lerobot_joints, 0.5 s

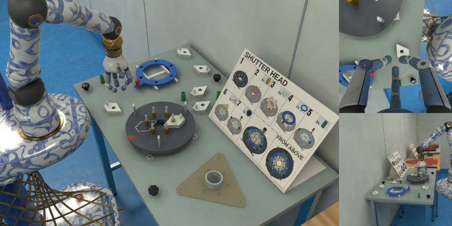R joints 59 21 80 130 -27 52 -116, 363 64 128, -4 -1 -100, -91 42 3, 21, tips 0 -18 146, 16 9 146, -16 9 146. Torso joints 533. Base. Camera 278 -1025 994, 18 70 -69, 96 -29 -4
{"j1.pos": 58.7, "j2.pos": 21.2, "j3.pos": 80.0, "j4.pos": 130.2, "j5.pos": -26.6, "j6.pos": 51.7, "j7.pos": -116.2, "grip.pos": 15, "thumb_x.pos": 0.0, "thumb_y.pos": -18.2, "thumb_z.pos": 146.4, "index_x.pos": 15.5, "index_y.pos": 8.9, "index_z.pos": 146.0, "middle_x.pos": -16.4, "middle_y.pos": 9.3, "middle_z.pos": 146.3, "t1.pos": 533.5, "forward.pos": 0.0, "left.pos": 0.0, "turn_left.pos": 0.0}

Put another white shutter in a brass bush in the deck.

{"j1.pos": 51.4, "j2.pos": 23.7, "j3.pos": 83.0, "j4.pos": 139.2, "j5.pos": -32.9, "j6.pos": 45.0, "j7.pos": -123.2, "grip.pos": 15, "thumb_x.pos": 0.0, "thumb_y.pos": -18.2, "thumb_z.pos": 146.4, "index_x.pos": 15.4, "index_y.pos": 8.7, "index_z.pos": 145.9, "middle_x.pos": -16.4, "middle_y.pos": 9.3, "middle_z.pos": 146.2, "t1.pos": 533.3, "forward.pos": 0.0, "left.pos": -0.1, "turn_left.pos": 0.0}
